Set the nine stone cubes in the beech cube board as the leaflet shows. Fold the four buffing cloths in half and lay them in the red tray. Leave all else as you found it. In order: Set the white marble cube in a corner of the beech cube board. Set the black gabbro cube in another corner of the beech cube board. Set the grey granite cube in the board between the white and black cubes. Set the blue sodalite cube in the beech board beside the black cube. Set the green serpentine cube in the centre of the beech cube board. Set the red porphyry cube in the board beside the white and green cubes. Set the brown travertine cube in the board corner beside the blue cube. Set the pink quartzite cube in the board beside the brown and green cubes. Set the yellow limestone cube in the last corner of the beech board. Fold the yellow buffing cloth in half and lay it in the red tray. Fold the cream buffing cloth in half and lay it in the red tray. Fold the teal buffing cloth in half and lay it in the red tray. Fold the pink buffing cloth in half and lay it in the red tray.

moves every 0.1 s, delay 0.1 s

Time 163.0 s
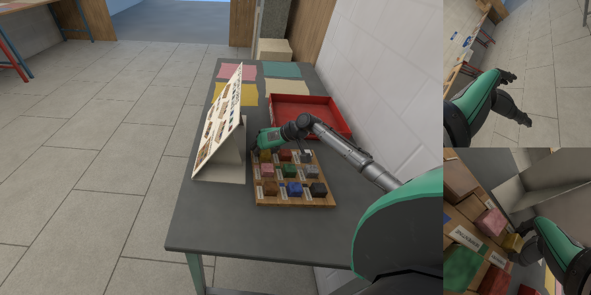C543 R541633388502591541400502501035t515517624i523567626m506567626r490543556l478542551e589577293 L354557276500600501542501409096t515512623i521394624m504394625r487393622l472396602e383564194 E475542

Rt500499500i500502500m500502500
Rt500499500i500503500m500503500
Rt500496500i500509500m500507500r500499501l500499501
R500500500t500492500i500516500m500512500r500499502l501498503
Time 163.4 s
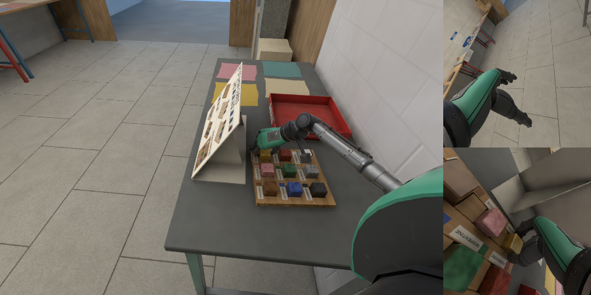C543 R540633388502591541400502501039t515515625i523568625m506569626r490543556l478542551e589577293 L354557276500600501542501409096t515512623i521394624m504394625r487393622l472396602e383564194 E475542

Rt500495500i501517500r500498506l501498505
Rt500500499i501513500r500499504
Rt500503500r500499507
Rt500503500i501504500l500500502
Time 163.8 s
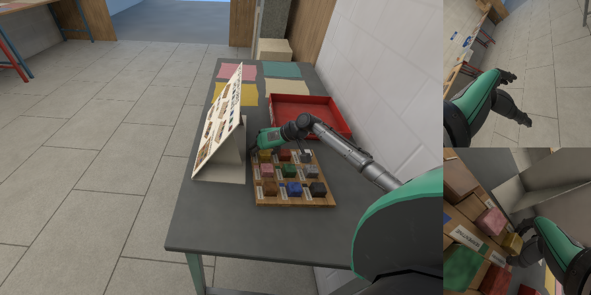C543 R540633388502591541400502501059t515509624i523585625m506581626r490541561l479539556e589577293 L354557276500600501542501409096t515512623i521394624m504394625r487393622l472396602e383564194 E475542

Ri501501499r500499503
Ri501500500r500500502l500500502
Ri501498500l500500502
Ri501497501
Ri501496500
